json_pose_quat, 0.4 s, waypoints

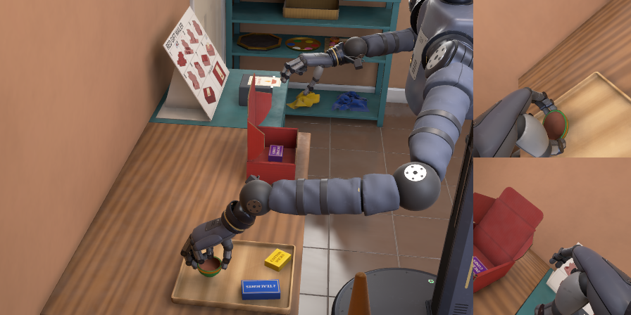R 440 -250 963, 53 21 -82, 76 30 57, 76, tips 15 1 124, 23 92 125, 6 92 125, -10 40 66, -21 39 59. L 576 507 856, 0 0 -100, -100 -2 0, 47, tips 15 -15 124, 24 -77 125, 7 -78 125, -10 -41 57, -22 -41 52. Base. Camera 361 1552 1763, 13 -85 -51, -99 -15 0
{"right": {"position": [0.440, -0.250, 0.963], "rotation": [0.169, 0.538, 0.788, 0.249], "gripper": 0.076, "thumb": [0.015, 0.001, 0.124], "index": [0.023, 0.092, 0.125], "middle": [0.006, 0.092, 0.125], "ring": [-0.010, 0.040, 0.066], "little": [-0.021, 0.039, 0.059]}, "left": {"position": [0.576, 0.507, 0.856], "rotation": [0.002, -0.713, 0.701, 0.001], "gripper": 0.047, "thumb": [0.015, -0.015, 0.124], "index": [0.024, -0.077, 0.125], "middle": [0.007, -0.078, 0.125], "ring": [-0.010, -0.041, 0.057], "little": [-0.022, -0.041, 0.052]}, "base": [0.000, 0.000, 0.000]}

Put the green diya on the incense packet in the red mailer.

{"right": {"gripper": 0.075, "thumb": [0.015, 0.002, 0.124], "middle": [0.006, 0.092, 0.126], "ring": [-0.010, 0.041, 0.066]}, "left": {"position": [0.575, 0.508, 0.878], "gripper": 0.033, "thumb": [0.016, -0.030, 0.122], "index": [0.023, -0.070, 0.124], "middle": [0.007, -0.071, 0.123], "ring": [-0.011, -0.042, 0.057], "little": [-0.021, -0.042, 0.051]}}
